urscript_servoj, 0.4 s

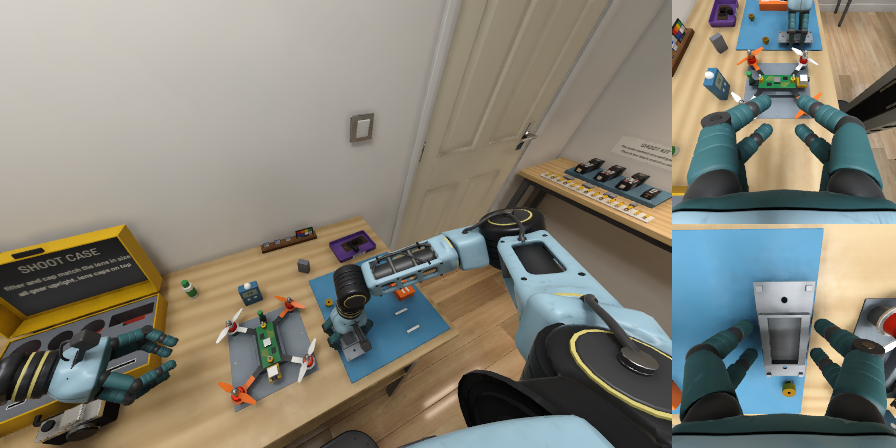R joints 72 53 -106 122 63 -71 -14, 346 -171 839, 0 0 -100, 1 100 0, 62, tips 19 -39 131, 19 39 131, -19 39 131, -19 -40 131. L joints 56 81 -73 113 131 -57 9, 394 193 989, -2 -79 -62, -100 2 0, 26, tips 19 21 131, 19 -21 131, -19 -21 131, -19 21 131. Torso joints 748. Base. Camera 129 -35 1456, 67 -32 -67, -42 -91 0
servoj([1.2637, 0.9229, -1.8584, 2.1267, 1.1065, -1.2332, -0.2461]) # right
rq_move(112) # right
set_thumb([0.019, -0.039, 0.131]) # right
set_index([0.019, 0.039, 0.131]) # right
set_middle([-0.019, 0.039, 0.131]) # right
set_ring([-0.019, -0.040, 0.131]) # right
servoj([0.9743, 1.4088, -1.2801, 1.9732, 2.2875, -0.9895, 0.1580]) # left
rq_move(197) # left
set_thumb([0.019, 0.021, 0.131]) # left
set_index([0.019, -0.021, 0.131]) # left
set_middle([-0.019, -0.021, 0.131]) # left
set_ring([-0.019, 0.021, 0.131]) # left
set_torso([0.748])
set_base([0.000, 0.000, 0.0000])

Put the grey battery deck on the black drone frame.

servoj([1.2639, 0.9237, -1.8582, 2.1278, 1.1065, -1.2330, -0.2459]) # right
rq_move(137) # right
set_thumb([0.019, -0.033, 0.131]) # right
set_index([0.019, 0.032, 0.131]) # right
set_middle([-0.019, 0.031, 0.131]) # right
set_ring([-0.019, -0.032, 0.131]) # right
set_middle([-0.019, -0.022, 0.131]) # left
set_ring([-0.019, 0.022, 0.131]) # left
